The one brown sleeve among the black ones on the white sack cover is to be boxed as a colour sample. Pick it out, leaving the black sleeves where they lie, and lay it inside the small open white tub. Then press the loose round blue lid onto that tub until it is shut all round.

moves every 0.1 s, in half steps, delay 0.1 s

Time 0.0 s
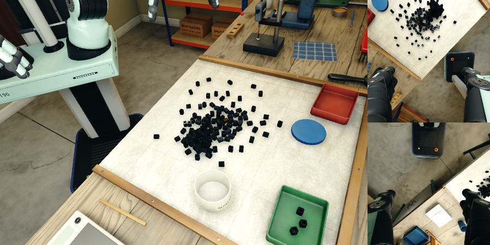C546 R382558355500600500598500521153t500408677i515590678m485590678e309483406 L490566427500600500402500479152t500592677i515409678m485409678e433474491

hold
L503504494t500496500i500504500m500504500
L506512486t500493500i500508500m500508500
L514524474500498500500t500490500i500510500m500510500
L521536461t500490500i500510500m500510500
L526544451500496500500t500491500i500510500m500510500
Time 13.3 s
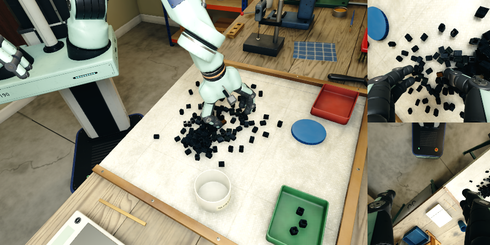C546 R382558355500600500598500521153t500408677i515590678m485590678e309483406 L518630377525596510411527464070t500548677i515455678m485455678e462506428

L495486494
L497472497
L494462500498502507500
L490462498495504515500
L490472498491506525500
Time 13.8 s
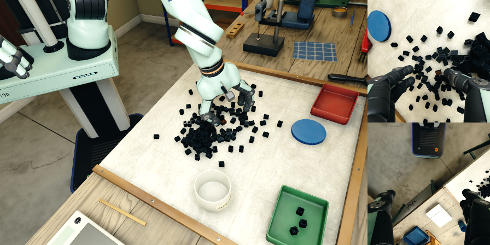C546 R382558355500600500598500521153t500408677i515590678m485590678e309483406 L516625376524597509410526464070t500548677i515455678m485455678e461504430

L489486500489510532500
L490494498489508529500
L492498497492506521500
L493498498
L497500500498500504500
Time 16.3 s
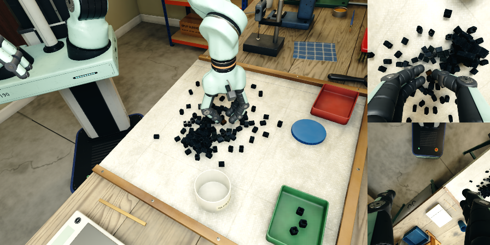C546 R382558355500600500598500521153t500408677i515590678m485590678e309483406 L512629376500600500402500481016t500519677i515481678m485481678e471509436

L501512501
L500510500
L500510500
L500510500
L500510500
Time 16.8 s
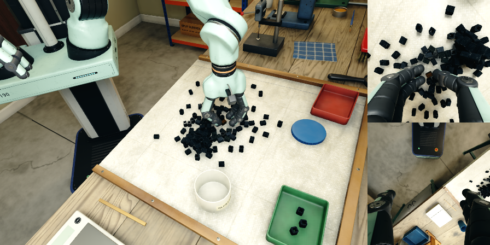C546 R382558355500600500598500521153t500408677i515590678m485590678e309483406 L512633376500600500402500481017t500520677i515481678m485481678e473511436

L500510500
L499510501
L500500500
hold
hold
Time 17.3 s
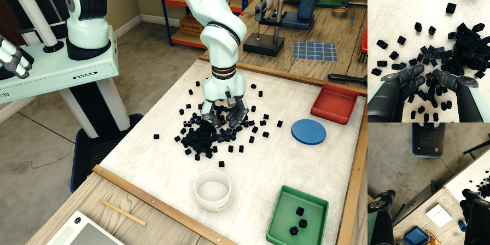C546 R382558355500600500598500521153t500408677i515590678m485590678e309483406 L512634376500600500402500481017t500520677i515481678m485481678e473512435

hold
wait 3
L499500501t500496500i500504500m500504500
Lt500495500i500505500m500505500
Lt500495500i500505500m500505500
Lt500495500i500505500m500505500
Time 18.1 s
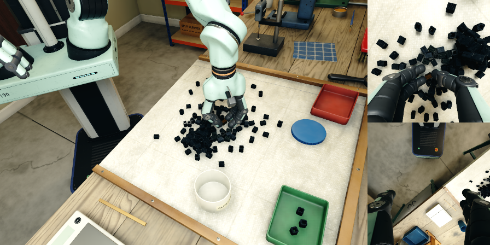C546 R382558355500600500598500521153t500408677i515590678m485590678e309483406 L512634376500600500402500481010t500517677i515484678m485484678e473512435

Lt500501500i500505500m500500499
Li500505500m500500499
Lt500501499i500505500
Lt500497499i500501499m500502499
Lt500495499i500500499m500503499
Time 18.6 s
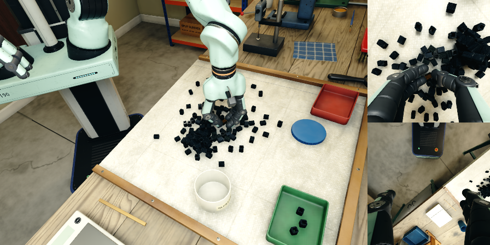C546 R382558355500600500598500521153t500408677i515590678m485590678e309483406 L512634376500600500402500481007t500517677i515491678m485484678e473512435

hold
Lt500497499
Lm500504499
hold
hold
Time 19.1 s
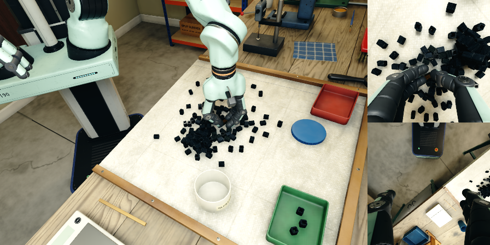C546 R382558355500600500598500521153t500408677i515590678m485590678e309483406 L512634376500600500402500481005t500515676i515491677m485484678e473512435

L500488500
L500474500499502499500
L500460500499506499500
L499450499500510500500
L497436494500514500500
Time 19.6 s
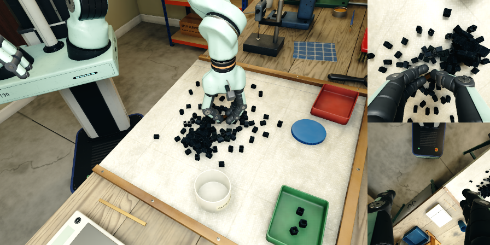C546 R382558355500600500598500521153t500408677i515590678m485590678e310483406 L512628376500600499401500484005t500515676i515491677m485484678e472509437

L498426489500520500500
L492434477500532500500
L491452467500548500500
L489470461500564500500
L489478461499576499500
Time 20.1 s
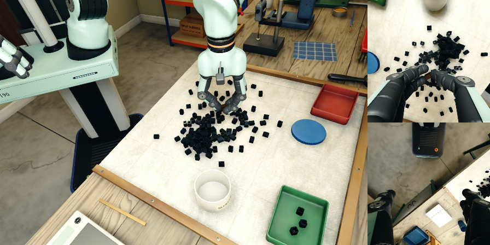C546 R382558355500600500598500521153t500408677i515590678m485590678e309483406 L511612370500600499401500515005t500515676i515491677m485484678e468504439

L487482457497580497500
L486484453499580496500
L485486449500580497500
L485490449500582497500e508524479
L486494450499582496500
